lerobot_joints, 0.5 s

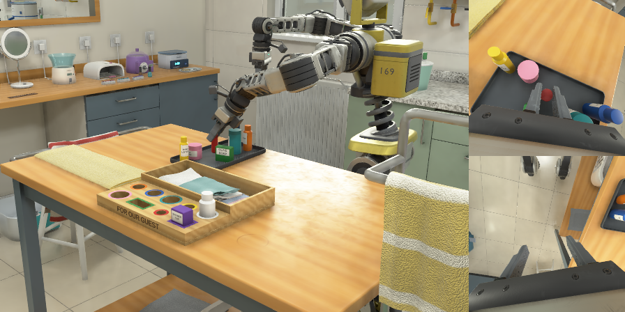R joints 100 10 -92 86 -80 90 -121, 429 25 183, 0 1 -100, -31 95 1, 75. L joints 93 101 -116 132 45 -50 -126, 372 399 71, 57 7 -82, 12 -99 -1, 21. Torso joints 433. Base. Camera -644 1752 553, 54 -78 -31, -82 -57 1
{"right_j1.pos": 99.9, "right_j2.pos": 9.5, "right_j3.pos": -92.1, "right_j4.pos": 86.2, "right_j5.pos": -80.1, "right_j6.pos": 89.9, "right_j7.pos": -121.4, "right_grip.pos": 68, "left_j1.pos": 93.5, "left_j2.pos": 101.1, "left_j3.pos": -115.5, "left_j4.pos": 131.8, "left_j5.pos": 44.8, "left_j6.pos": -49.7, "left_j7.pos": -125.6, "left_grip.pos": 19, "t1.pos": 432.9, "forward.pos": 0.0, "left.pos": 0.0, "turn_left.pos": 0.0}

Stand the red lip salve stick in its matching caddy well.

{"right_j1.pos": 99.9, "right_j2.pos": 9.5, "right_j3.pos": -92.2, "right_j4.pos": 86.2, "right_j5.pos": -80.2, "right_j6.pos": 89.8, "right_j7.pos": -121.3, "right_grip.pos": 68, "left_j1.pos": 99.9, "left_j2.pos": 108.9, "left_j3.pos": -105.7, "left_j4.pos": 133.9, "left_j5.pos": 60.2, "left_j6.pos": -59.9, "left_j7.pos": -137.9, "left_grip.pos": 16, "t1.pos": 433.8, "forward.pos": 0.0, "left.pos": 0.0, "turn_left.pos": 0.0}
